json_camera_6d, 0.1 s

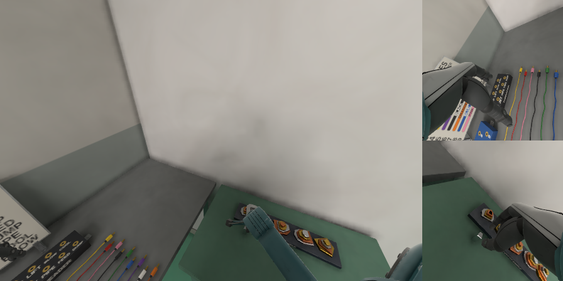R 161 362 606, 0 87 50, 34 -47 81, 17, tips 15 24 124, 15 69 125, 6 43 74. L -471 319 314, 0 87 50, 42 45 -79, 96, tips 15 12 123, 21 -106 124, 4 -106 125. Base. Head -25 30. Camera 690, 0 -87 -50
{"right": {"position": [0.161, 0.362, 0.606], "rotation": [-0.940, -0.172, 0.296, 0.342, -0.471, 0.813], "gripper": 0.017, "thumb": [0.015, 0.024, 0.124], "index": [0.015, 0.069, 0.125], "middle": [0.006, 0.043, 0.074]}, "left": {"position": [-0.471, 0.319, 0.314], "rotation": [0.907, -0.210, 0.365, 0.421, 0.453, -0.786], "gripper": 0.096, "thumb": [0.015, 0.012, 0.123], "index": [0.021, -0.106, 0.124], "middle": [0.004, -0.106, 0.125]}, "base": [0.000, 0.000, 0.000], "head": [-0.435, 0.523]}

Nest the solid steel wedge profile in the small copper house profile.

{"right": {"position": [0.159, 0.365, 0.608], "rotation": [-0.940, -0.171, 0.295, 0.341, -0.470, 0.814], "gripper": 0.016, "thumb": [0.015, 0.026, 0.124], "index": [0.015, 0.068, 0.125], "middle": [0.006, 0.044, 0.074]}, "left": {"position": [-0.471, 0.319, 0.314], "rotation": [0.907, -0.210, 0.364, 0.421, 0.453, -0.786], "gripper": 0.096, "thumb": [0.015, 0.012, 0.123], "index": [0.021, -0.106, 0.124], "middle": [0.004, -0.106, 0.125]}, "base": [0.000, 0.000, 0.000], "head": [-0.433, 0.525]}
